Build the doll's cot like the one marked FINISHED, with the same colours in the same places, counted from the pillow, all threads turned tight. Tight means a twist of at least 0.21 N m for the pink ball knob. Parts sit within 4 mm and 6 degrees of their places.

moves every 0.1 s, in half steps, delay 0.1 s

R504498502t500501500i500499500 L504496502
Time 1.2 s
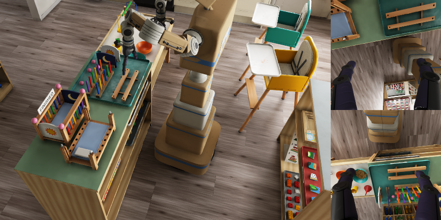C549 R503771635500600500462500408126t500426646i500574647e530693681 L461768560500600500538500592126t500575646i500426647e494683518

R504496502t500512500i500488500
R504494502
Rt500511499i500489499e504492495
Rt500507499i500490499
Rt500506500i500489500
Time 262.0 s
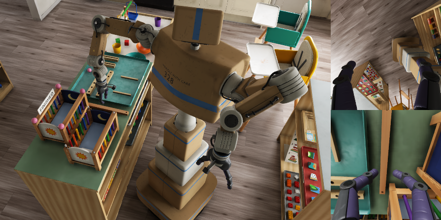C549 R416833554498600499477499403029t500476646i500521646e427718587 L556748380500600500426500568126t500575646i500426647e601653406

R478408443501478498500t500498501i500502501
R473420427501472498500t500499501i500502501
R464440412502468501500
R460458401502464501500
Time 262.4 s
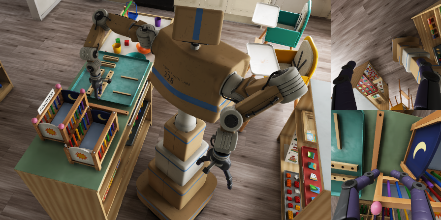C549 R412814544499600499491499400024t500478646i500519646e426714587 L556748380500600500426500568126t500575646i500426647e601653406

R460476397501462498500
R459490396501462498500i500501500
R458498398500462500500e467508392
R459502396502462501500e475504384
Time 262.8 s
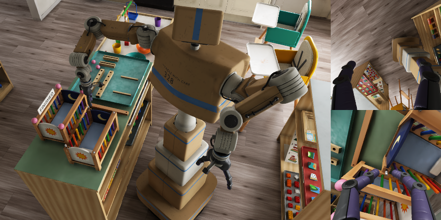C549 R403809523500600499517500401026t500478646i500520647e418716569 L556748380500600500426500568126t500575646i500426647e601653406

R460506397499462502500e482504380
R462512402499464502500
R470516424499472502500
R482520449499482502500
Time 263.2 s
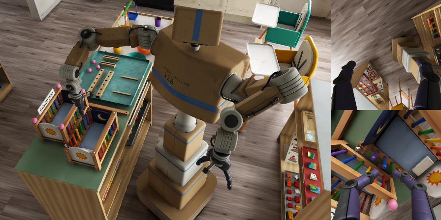C549 R395811502500600500542500409026t500478646i500521647e414717546 L556748380500600500426500568126t500575646i500426647e601653407

R492514480499492502500
R498506495499496502500
hold
hold
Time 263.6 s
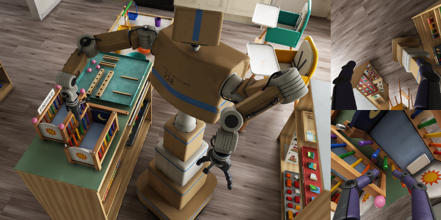C549 R392814495500600500550500413026t500478646i500521647e415719537 L556748380500600500426500568126t500575646i500426647e602653407

hold
hold
R503498504
hold
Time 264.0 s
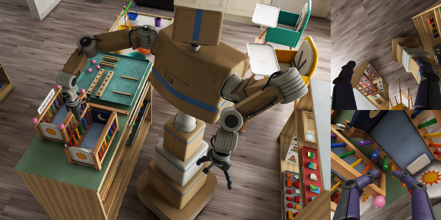C549 R392814495500600500550500414026t500478646i500521647e415719537 L556748380500600500426500568126t500575646i500426647e601653407

hold
hold
R504524502t500502499i500497499
R504548502t500506498i500492498
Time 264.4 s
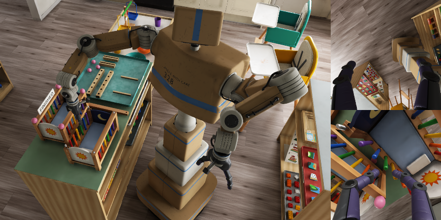C549 R392814495500600500550500413026t500478646i500521647e415719537 L556748380500600500426500568126t500575646i500426647e601653407

R503550504t500502499i500498499
R501534503t500504499i500494498
R502518501500500500500t500502501i500498501
hold
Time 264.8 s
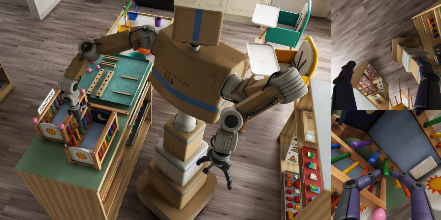C549 R392824495500600500550500413018t500482645i500516645e416724535 L556748380500600500426500568126t500575646i500426647e601653407

Rt500502501i500499502
Rt500504501i500497501
Rt500504500i500496500
Rt500505500i500495500
